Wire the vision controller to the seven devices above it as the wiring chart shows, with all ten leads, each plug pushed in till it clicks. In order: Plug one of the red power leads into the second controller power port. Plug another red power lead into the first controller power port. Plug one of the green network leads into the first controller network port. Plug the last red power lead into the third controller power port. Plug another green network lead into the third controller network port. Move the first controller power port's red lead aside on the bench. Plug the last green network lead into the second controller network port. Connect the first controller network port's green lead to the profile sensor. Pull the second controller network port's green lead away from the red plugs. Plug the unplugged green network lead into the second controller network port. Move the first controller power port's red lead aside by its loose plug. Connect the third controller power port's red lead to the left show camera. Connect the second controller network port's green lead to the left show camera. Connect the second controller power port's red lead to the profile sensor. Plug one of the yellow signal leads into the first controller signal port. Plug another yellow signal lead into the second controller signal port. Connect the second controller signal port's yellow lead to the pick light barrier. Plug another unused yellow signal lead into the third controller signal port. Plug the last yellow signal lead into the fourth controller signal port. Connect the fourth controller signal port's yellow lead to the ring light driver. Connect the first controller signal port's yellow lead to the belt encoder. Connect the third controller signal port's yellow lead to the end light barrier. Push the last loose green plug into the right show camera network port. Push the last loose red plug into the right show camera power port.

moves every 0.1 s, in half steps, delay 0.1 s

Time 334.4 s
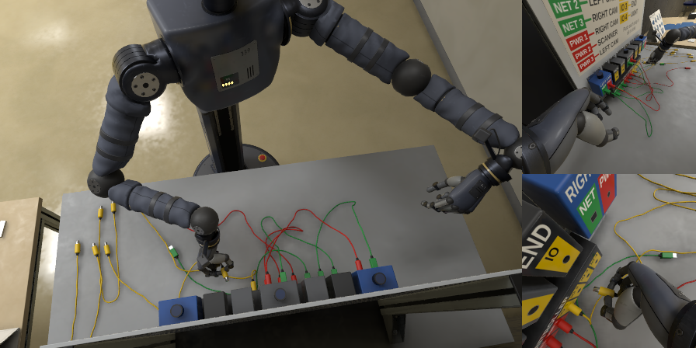C566 R478758286561572468421557478003t517533606i519558608m506545563r490543556l478542551e400719344 L612704326460588524550500586016t515475625i515431625m506457574r490460566l479461560e601673397

R543520491511532502500t501507496i501491495e601550520
R541534482508522501500t502509496i502490495e589534517
R531540478504512502500t501505498i501493497e567522513
R516536481501506502500t501506497i501492496
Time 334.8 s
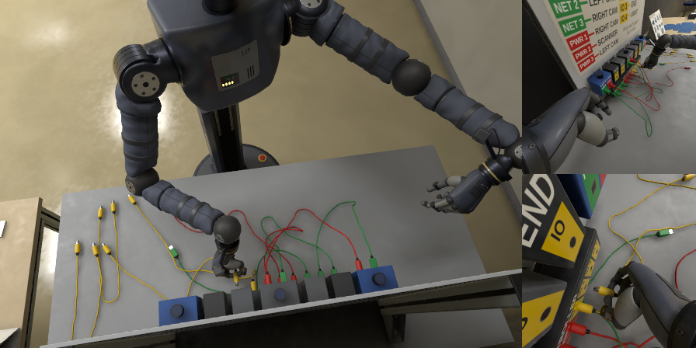C566 R486764283554575463418557496003t518533606i519558608m506545563r490543556l478542551e415726347 L612704326460588524550500586016t515475625i515431625m506457574r490460566l479461560e601673397

R503524488t501507496i501491495
R498510494499500498500t501507497i502492496
R499502498t500506497
hold
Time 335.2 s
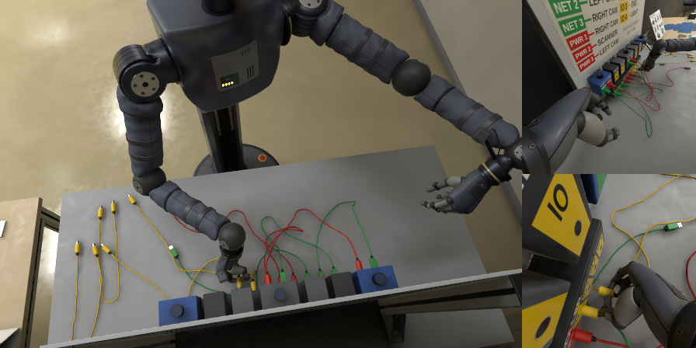C566 R487768281554575462418557497003t518533607i519558609m506545563r490543556l478542551e420728348 L612704326460588524550500586016t515475625i515431625m506457574r490460566l479461560e601673397

hold
R500498497
R501496494500498500500
R501496492
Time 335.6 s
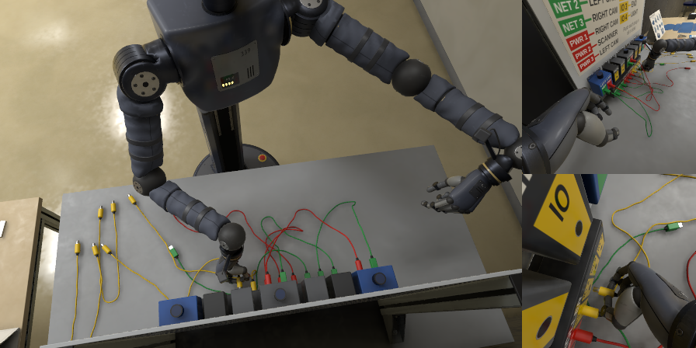C566 R487768280554575462418557497003t517533606i519558609m506545563r490543556l478542551e420728348 L612704326460588524550500586016t515475625i515431625m506457574r490460566l479461560e601673397

R500498490
R501500492
R502500493
R501498492
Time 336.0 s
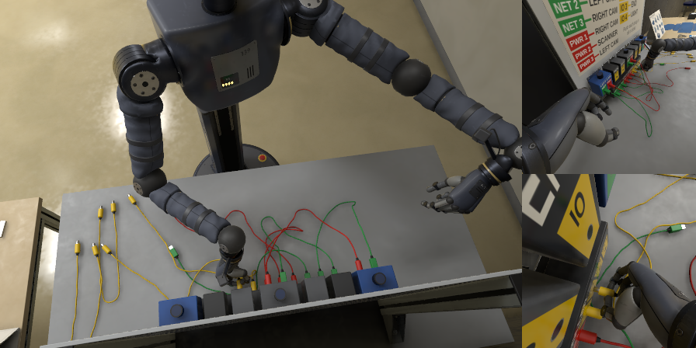C566 R487768278554575462418557496003t517533606i519558609m506545563r490543556l478542551e421727347 L612704326460588524550500586016t515475625i515431625m506457574r490460566l479461560e601673397

R500498493
hold
R501500494t501508496i501491495
Rt501509496i501489495
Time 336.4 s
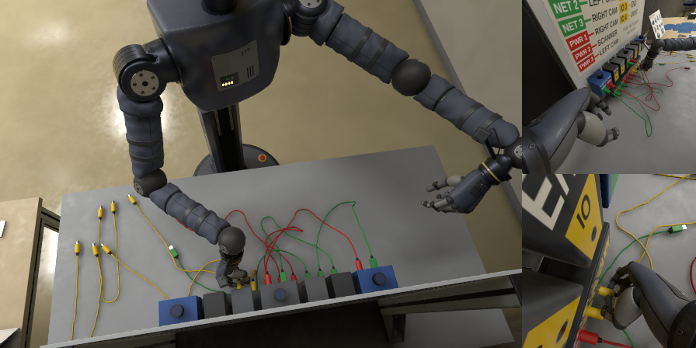C566 R487768278554575462418557496003t517533606i519558609m506545563r490543556l478542551e421727346 L612704326460588524550500586016t515475625i515431625m506457574r490460566l479461560e601673397

Rt502510495i502488494
R502498496498500501500t503514493i503485491
R501496492496502501500t504522487i504478485m500500501r500500501
R504494485494504499500t504525483i504475480
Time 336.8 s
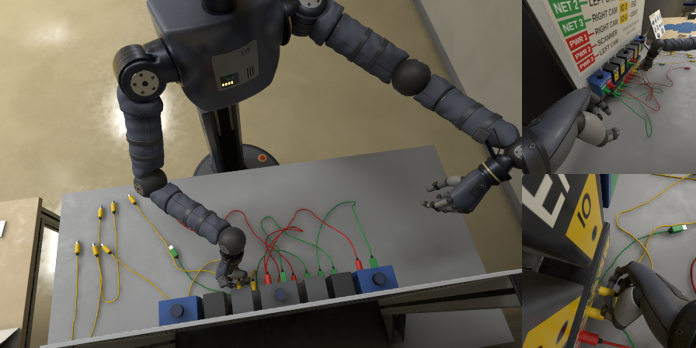C566 R487768277554575461418557496002t517534606i518558608m506545563r490543556l478542551e422727346 L612704326460588524550500586016t515475625i515431625m506457574r490460566l479461560e601673397

R504494482494504499500t504526483r499500500
R506494481494504499500i506475481m500500499r500500499
R506494478492504499500
R508492474492504499500e516502501 L500502497
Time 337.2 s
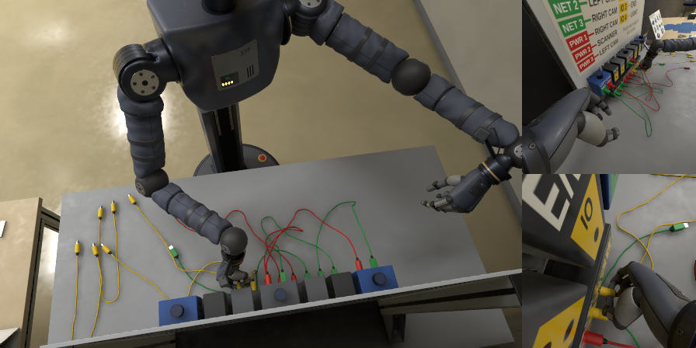C566 R488768276552573457418557497001t515535606i518558608m506545563r490543556l478542551e423727347 L612704327460589523550500586016t515475625i515431625m506457574r490460566l479461560e601673397

R509492471492504499500e522504503
R508492474e520504503
R508492474494502499500
R508492477
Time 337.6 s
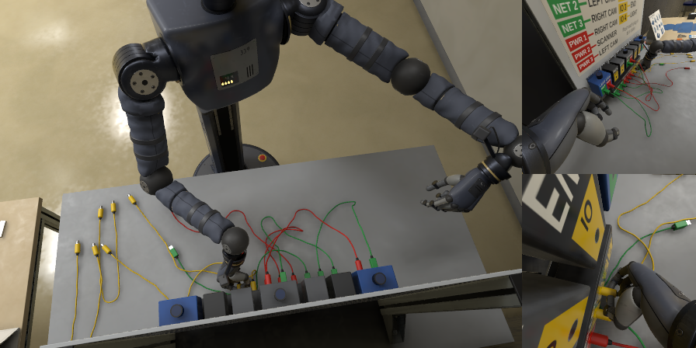C566 R488767274551572453418557498001t514536605i518559608m506545563r490543556l478542551e426729349 L612704327460589523550500586016t515475625i515431625m506457574r490460566l479461560e601673397

R503496488e509504509
R499498498e509512523
R500500500e507508517
Re504502505
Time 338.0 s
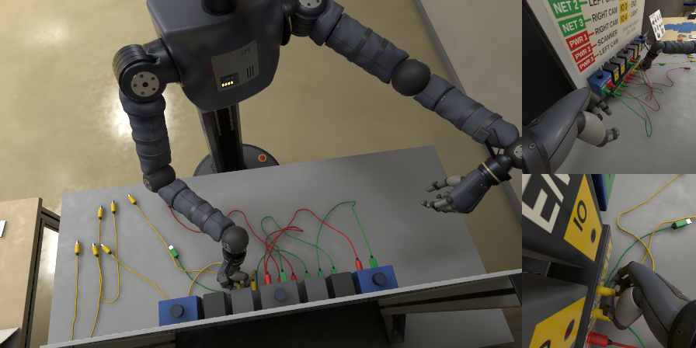C566 R488768275552571453418557497001t515536605i518559608m506545563r490543556l478542551e427730352 L612704326460588524550500587016t515475625i515431625m506457574r490460566l479461560e601673397

R500498497
hold
hold
Lt500504500i499495501
Lt500515502i499483502
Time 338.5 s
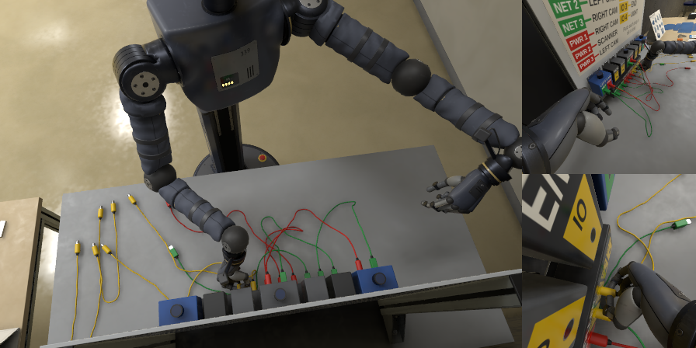C566 R488768275552571453418557497001t515535605i518558608m506545563r490543556l478542551e427730352 L612704326460588524550500587016t515475625i515431625m506457574r490460566l479461560e601673397

Lt500528500i500471500
Lt501531498i501470497
Lt501523496
hold
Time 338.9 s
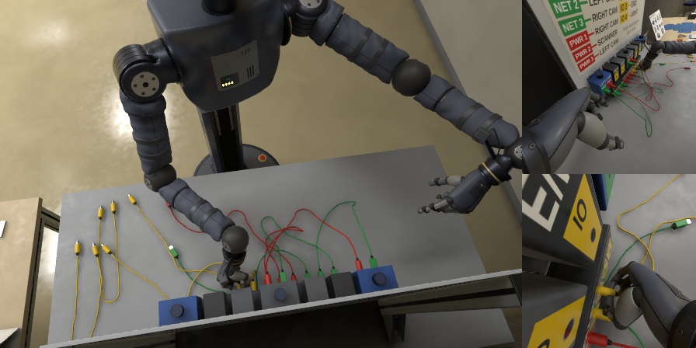C566 R488768275552571453418557497001t515535605i518558608m506545563r490543556l478542551e427730352 L612704326460588524550500586063t515505625i515399625m506457574r490460566l479461560e601673397

Lt500504499
hold
hold
Rt506524485i506475482 L483504500500498503500t500489502i500505502
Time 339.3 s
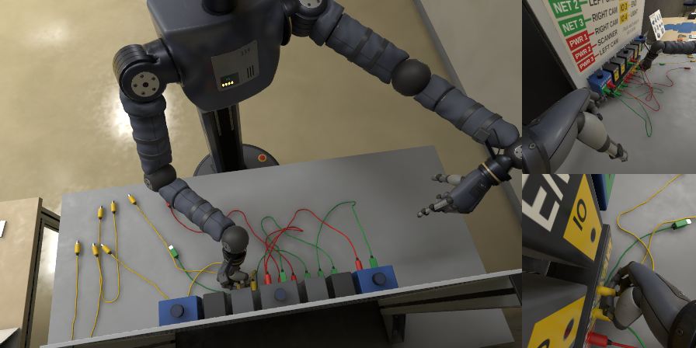C566 R488768275552571453418557497001t515535605i518558608m506545563r490543556l478542551e427730352 L612704326460588524550500586072t515512623i515395624m506457574r490460566l479461560e601673397

Rt505515491i504484489m500499504r500499502l501499502 L464510499500494503500t500489501i500511501
Rt503500499i500500497m500500507r500498506l501497504 L453512497500492500500t500489500i500511501e510536540
Rt502492501i499509500m500499510r500496507l500499505 L445512496500492500500t500491497i500512495
R498500497t502490501i499510500m500498505r500499508l500499504 L436514494500490500500t500490492i500512488
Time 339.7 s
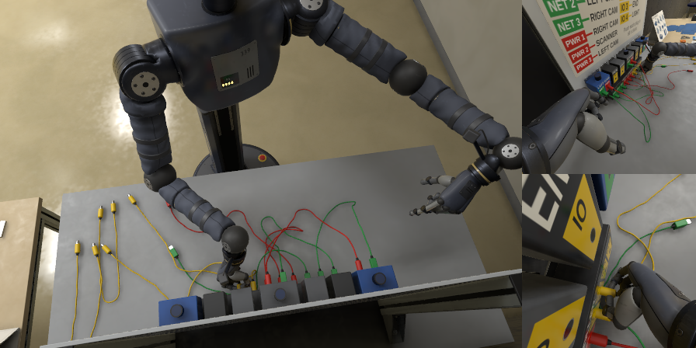C566 R488767275552571453418557497002t515535605i518559608m506544566r490542558l479541553e427730352 L605706326458588522547500588055t515501624i515405625m506457574r490460566l479461560e602679403

Rt501489502i499509500m500499504r500500506 L432514492500490500500t501487483i501513483
Rt500496501i499503500m500500503r500500504l500500502 L431514491501490502500t500490485i501511487
R497500500r500500503l500500502 L434514491500490503500t500489490i501510494
R490488503t500501499i500499500m500501503 L434514491498488501500t500489497i501510499
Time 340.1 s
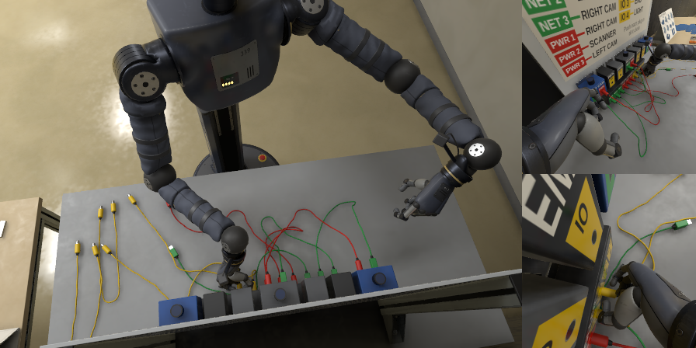C566 R488767274552571452418557497017t517524607i517570608m506543573r490540566l478540557e427730352 L589709324457588519540500592029t516484608i516424608m506457574r490460566l479461560e602688410

R482474506498498501500i500499500r499501502l501499502 L434516491500488500500t501495499i501505500
R474456512500492503500m500501500r500501500 L432516492500490500500i500504500
R469446518499486506500r500500498 L432516492500490500500t500501500
R471448521498478511500m500500499 L434518491500488500500t500499500i500501500
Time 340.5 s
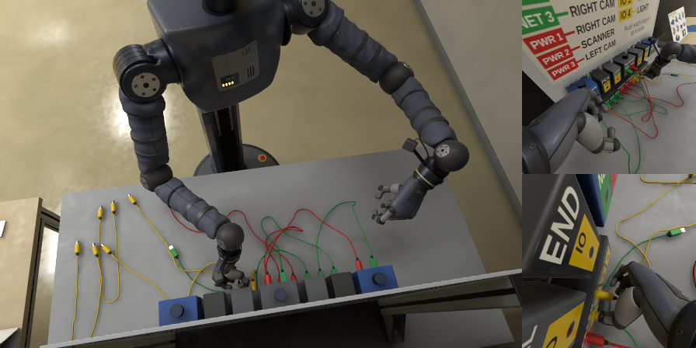C566 R483760276552572454417556493016t517525606i517569608m506544575r490540568l479539560e421730352 L574713322455588515532500595018t517478606i517432608m506457574r490460566l479461560e600693413

R479456523499472516500 L436518490498488501500t500497500
R484460522499468516500e458484484 L436520490498490501500t500496499i501505499m500500499r500500499l500500499e491516501
R485462521496468515500e455482483 L437524489500490500500t500497500i500501500m500500501r500500501l500500499
R485462523496468515500 L436522487500488500500t500496499i500503499m500500499r500500499
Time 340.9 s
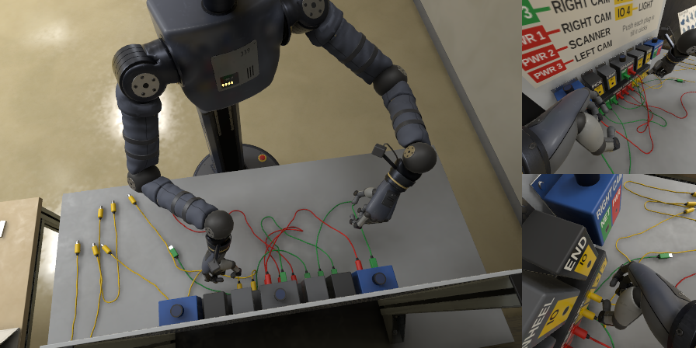C566 R479751281553576463415548477016t517525606i517569608m506544574r490540566l479539560e414728350 L561716320454588511525500597015t517475606i517433607m506457574r490460566l479461560e598697414

R484462526495468514500 L435522488500488500500t500500501i499497500m500500501r500500501l500500501
R484462526495468514500 L436524490500488500500
R483462525493468515500 L437524489500488500500
R482464526492468513500 L439524488500488500500
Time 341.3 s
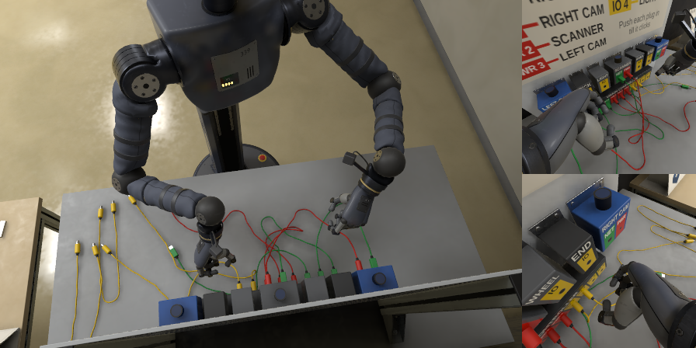C566 R475743287552581473419537455016t517525606i517569608m506544574r490540566l479539560e406724348 L547722317453588507516500599014t517473607i517433607m506457574r490460566l479461560e595701412

R477468527491468511500 L441524486500488500500
R472472526491468511500e439466498 L449520491500490500500
R469474525491468511500e434460498 L461514494498492501500
R463482524490468510500 L479508495
